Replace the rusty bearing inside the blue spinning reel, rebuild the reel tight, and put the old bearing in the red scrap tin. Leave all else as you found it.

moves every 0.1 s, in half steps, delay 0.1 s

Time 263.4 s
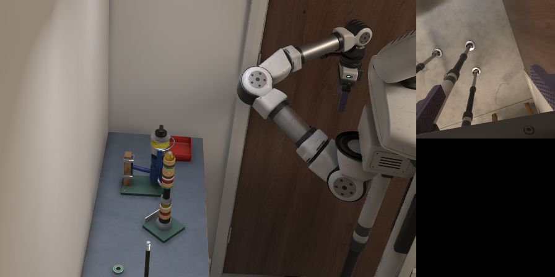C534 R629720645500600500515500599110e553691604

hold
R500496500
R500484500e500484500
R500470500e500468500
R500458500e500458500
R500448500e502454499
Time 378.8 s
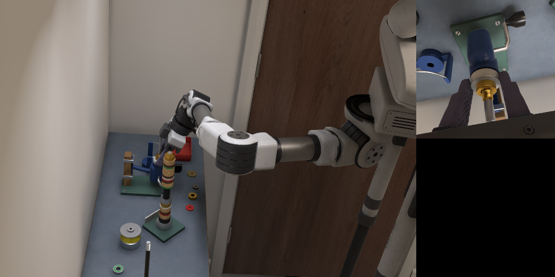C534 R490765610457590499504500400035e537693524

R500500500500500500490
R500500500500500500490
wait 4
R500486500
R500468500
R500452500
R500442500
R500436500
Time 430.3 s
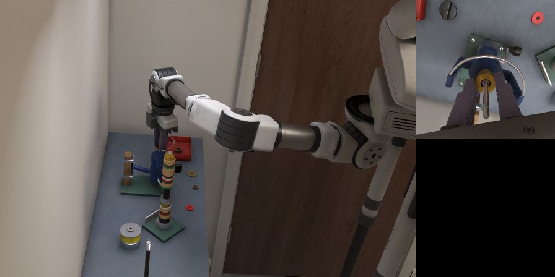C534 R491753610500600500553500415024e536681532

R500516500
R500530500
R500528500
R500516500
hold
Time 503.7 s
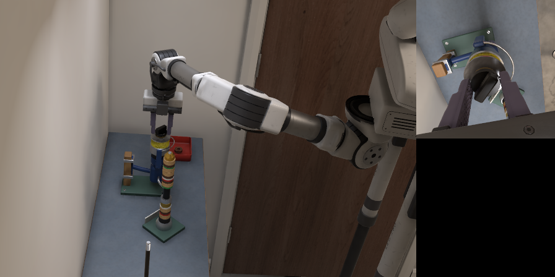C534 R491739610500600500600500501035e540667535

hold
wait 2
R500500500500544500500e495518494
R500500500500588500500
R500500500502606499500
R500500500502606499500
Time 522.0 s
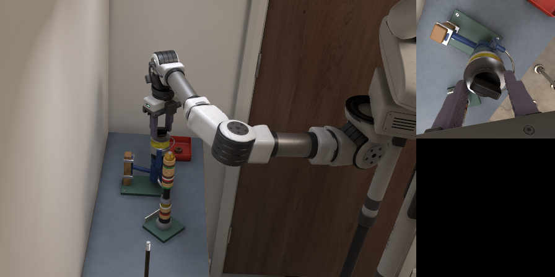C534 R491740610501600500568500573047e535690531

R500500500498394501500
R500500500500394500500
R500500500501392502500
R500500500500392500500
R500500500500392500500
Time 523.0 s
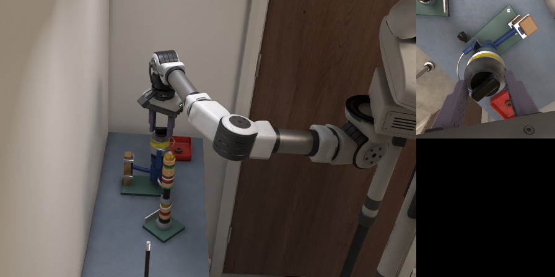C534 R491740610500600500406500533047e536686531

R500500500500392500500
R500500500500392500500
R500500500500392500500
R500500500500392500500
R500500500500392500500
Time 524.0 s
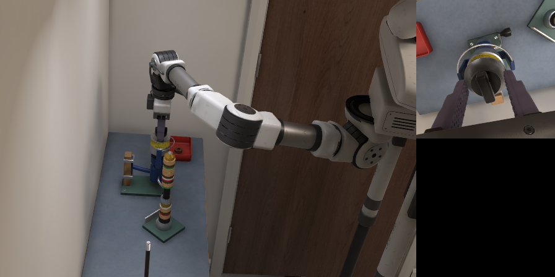C534 R491740610500600500510500401047e537679532

R501500502500394500500
R500500500498394501500
R500500500498392501500
R499498498499392503500
R500500500500392500500
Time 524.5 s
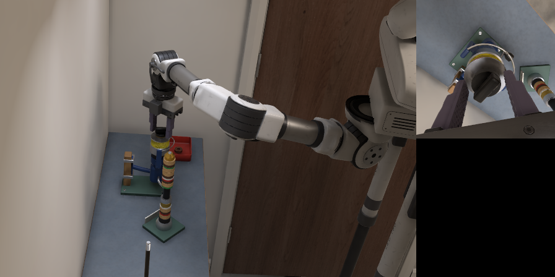C534 R491740610500600500589500454047e538673533

R500500500500398500460
R500500500500434500460
R499500498500472500460
R500500500
R500500500500498500464
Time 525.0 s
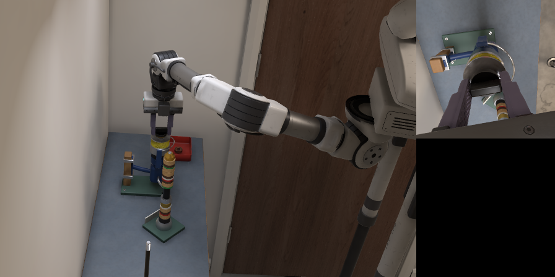C534 R491740610500600500599500513036e540669534

hold
hold
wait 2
R500500500500546500500e497516493
R500500500500590500500
R500500500500608500500
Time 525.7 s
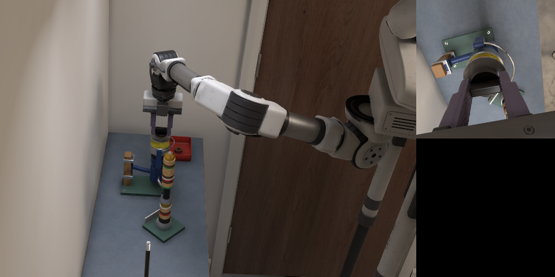C534 R491740610500600500600500491035e539670534

R500500500500608500500
R500500500502608499500
R500500500502610499500
R500500500502610499500
R500500500501608497500
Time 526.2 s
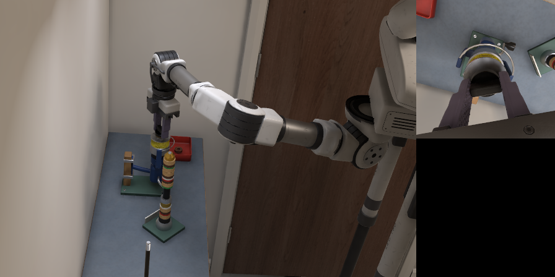C534 R491740610500600500546500411035e538676532

R500500500501608497500
R500500500501610497500
R500500500501610497500
R500500500499608498500
R500500500499608498500
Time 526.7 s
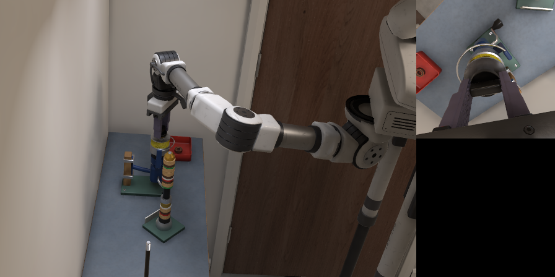C534 R491740610499600500449500414035e537680531

R500500500499610498500
R500500500499610498500
R500500500499608498500
R500500500499608498500
R500500500499610498500
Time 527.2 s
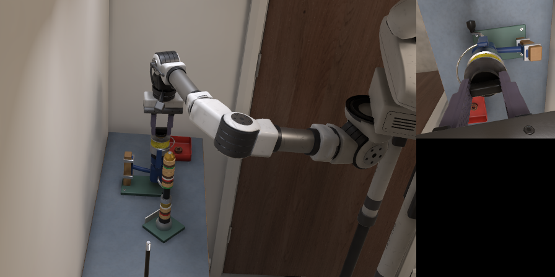C534 R491740610499600501400499497035e536684530

R500500500499610498500
R500500500499606498500
R500500500499588498500
R500500500499568498500
R500500500497558499500
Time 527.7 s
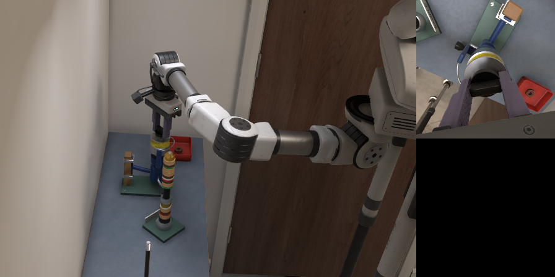C534 R491740610499600501436499577035e536687530

R500500500497552499500
R500500500497532499500
R500500500497514499500
hold
hold
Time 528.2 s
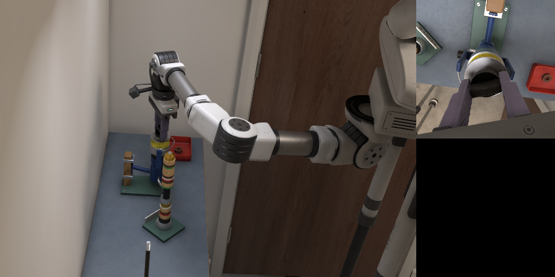C534 R491740610500600500459500591035e536688530

R501500502499506498512
hold
hold
R500500500
hold
hold
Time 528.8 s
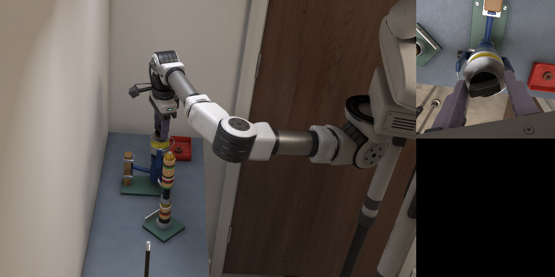C534 R491740610500600500462500592047e535688531

R500480500
R503456501500500500540
R521438501501500502540e505478496
R543432501500500500540e509476487
R572438503500500500540e515466477
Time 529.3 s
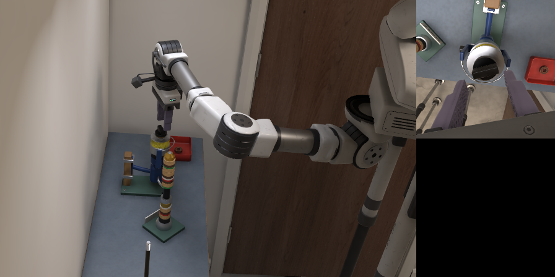C534 R494730610500600500462500592053e536685531

R600450505500500500530e519464471
R616462506e518474469
R621472506
R622482505
R620490504
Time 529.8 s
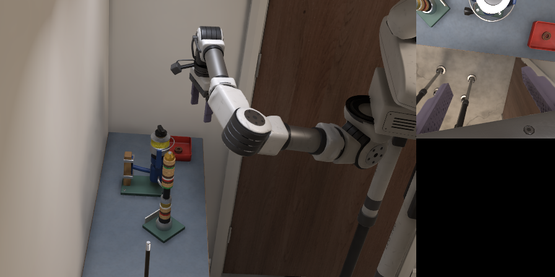C534 R522719611499600500462500593090e540677524

R597502504
R569512504
R537510502
hold
hold
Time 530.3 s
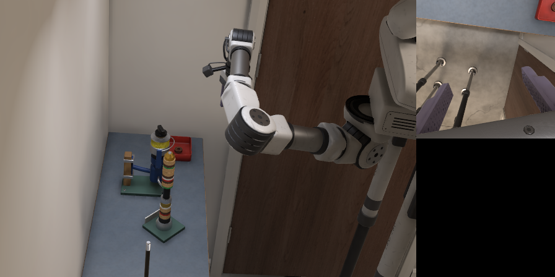C534 R541720611499600500462500593090e542674521

hold
hold
hold
hold
hold
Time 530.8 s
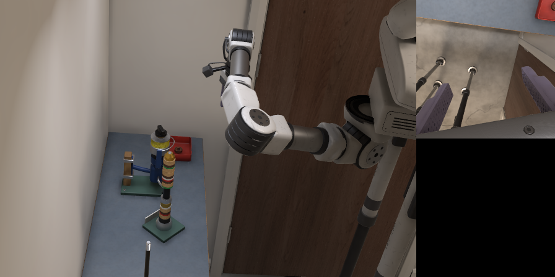C534 R541720611500600500462500593090e542674521

hold
hold
hold
hold
hold
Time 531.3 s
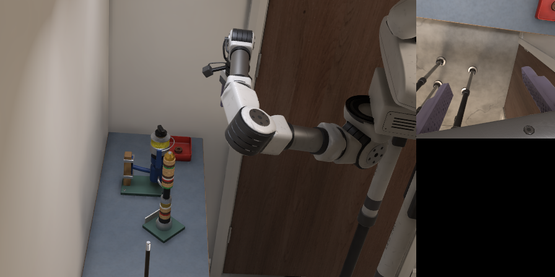C534 R541720611500600500462500593090e542675521

done
